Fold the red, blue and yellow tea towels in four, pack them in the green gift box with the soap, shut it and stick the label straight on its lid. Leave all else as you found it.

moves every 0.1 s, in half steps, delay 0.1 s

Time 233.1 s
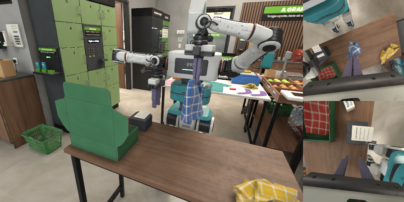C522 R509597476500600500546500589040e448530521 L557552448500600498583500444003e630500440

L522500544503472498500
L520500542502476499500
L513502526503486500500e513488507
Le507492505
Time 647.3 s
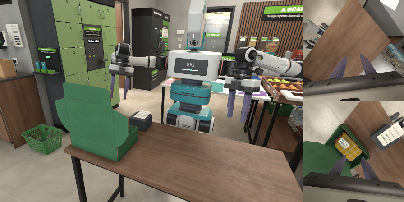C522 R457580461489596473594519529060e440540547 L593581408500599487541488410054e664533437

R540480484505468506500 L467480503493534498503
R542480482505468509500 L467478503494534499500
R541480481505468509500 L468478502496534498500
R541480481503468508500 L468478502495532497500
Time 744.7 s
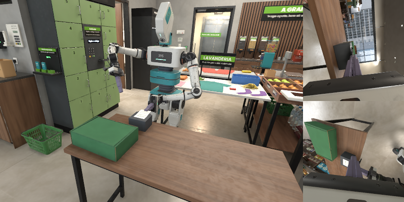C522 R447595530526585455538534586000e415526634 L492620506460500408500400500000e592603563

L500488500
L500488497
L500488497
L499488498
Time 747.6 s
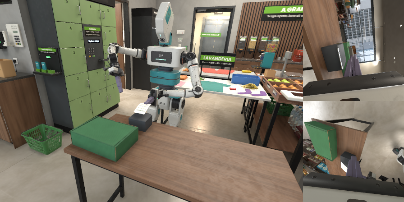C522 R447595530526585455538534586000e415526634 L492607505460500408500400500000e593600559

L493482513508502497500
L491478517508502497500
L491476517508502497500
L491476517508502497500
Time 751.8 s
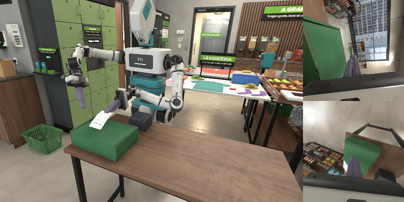C522 R407595459526585455537534586000e375526562 L441597447458520412491402482000e541599487

R519504472501504502500 L501514504506500498500
R524506466502504503500 L501516504508500497500
R523506467502504503500 L501516504508500497500
R524506469502504503500 L501516504508500497500
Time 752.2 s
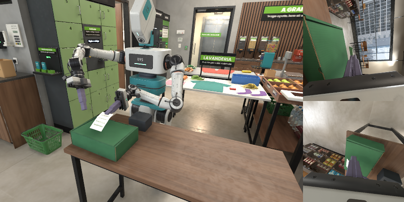C522 R411596453524586456539533586000e378526557 L442600448458525413489403477000e540599487

R524508469501504502500 L501518504508500497500
R524506469501504502500 L502518503508500497500
R522506470502504503500e533496467 L502516503508500497500
R523510474e531496468 L502516506508500497500
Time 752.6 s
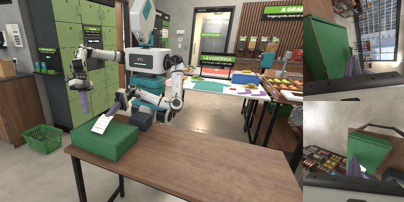C522 R416597446521587456541532585000e384527549 L442603449459531414486405472000e540600488

R526512477501502502500 L502514506506500498500
R525514480502502503500 L502512506506500498500
R524514482 L504512505506500498500
R524516482502502503500 L504512505506500498500
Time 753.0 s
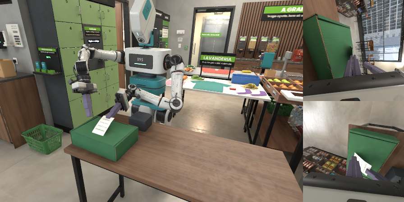C522 R421600441519589458542532585000e391527542 L442606450460536416485407467000e540600489

R526514482 L502514506505500496500
R526514482501500502500 L502512506503500498500
R524514482502500503500 L502512506504500499500
R520516484 L502512503506500498500
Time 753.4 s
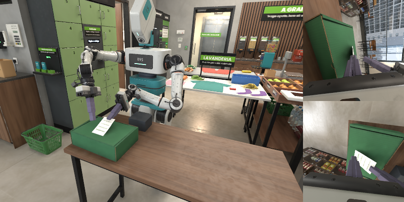C522 R427603437517590459542531586000e397529537 L443609451460540417483408464000e540601489

R520516487500502503500 L501512502
R517516489 L501510502503500498500
R518516491 L501510504505500496500
R515518490501500502500 L501510502
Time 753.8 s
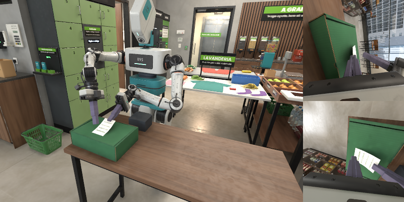C522 R431607434515590460542531585000e402532533 L443612452461543419481410461000e540601490

R517518489 L501510502504500499500
R517516489500502503500 L501510502506500498500
R515514490500502503500 L501510502
R508510494e517498492 L500506500502500499500
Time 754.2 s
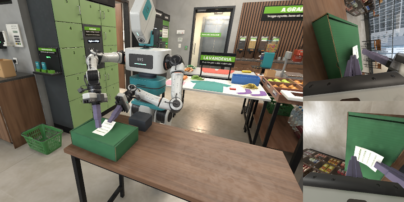C522 R435611432513591460542531585000e407535530 L444614452462547420480411458000e540602490

Re508494497 L500502500
R500498500
hold
hold
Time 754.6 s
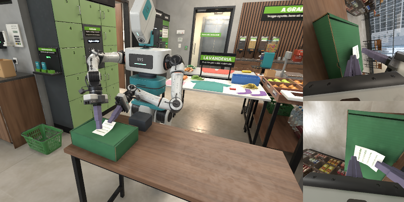C522 R436611432513591460542531585000e408534530 L444614452462547420480412458000e540602490

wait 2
R504504499
R508506497
R509508495
R508508497501500502500
R508508497
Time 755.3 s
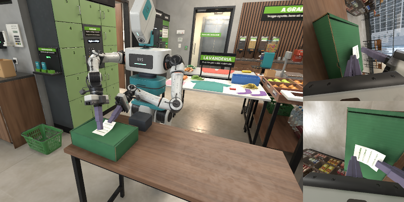C522 R437612431513591460542531585000e410535529 L444614452462547420480412458000e540602490

R508508497
R508508497
R508508497
R508508497
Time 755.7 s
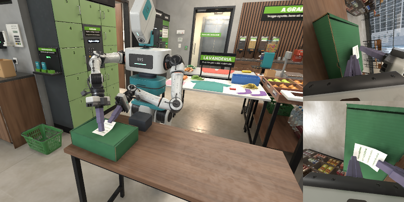C522 R439614430513591461542531585000e412536528 L444614452462547420480412458000e540602490

hold
R502504499
hold
R500504500
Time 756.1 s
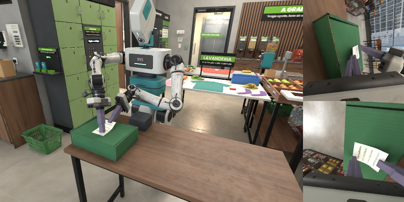C522 R440616430513591461542531585000e413537527 L444614452462547420480412458000e540602490

hold
R500504500
hold
R500504500
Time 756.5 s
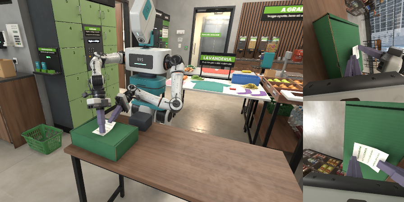C522 R440616430513591461542531585000e413538527 L444614452462547420480412458000e540602490

hold
R500504500
R500504500
R500504500
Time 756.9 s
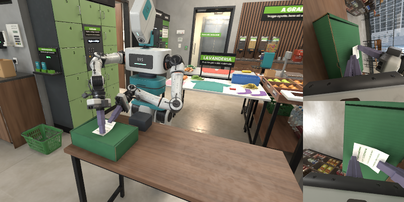C522 R440617430513591461542531585000e413538527 L444614452462547420480412458000e540602490

R500504500
R500506500502500499500
R500508500
R500500500500500500500
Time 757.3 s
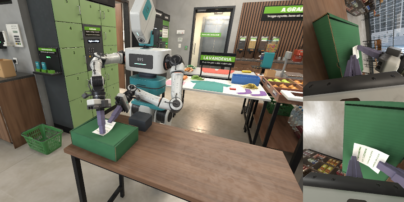C522 R440617430513591461542531586000e413539527 L444614452462547420480412458000e540602490

hold
R500500500
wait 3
R500502500
R500504500
hold
R500504500 L500500500500500500513
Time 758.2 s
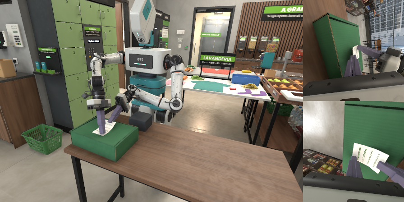C522 R440617430513591461542531586000e413539527 L444614452462547420480412458000e540602490

L498494497
L498488494
hold
L499498498
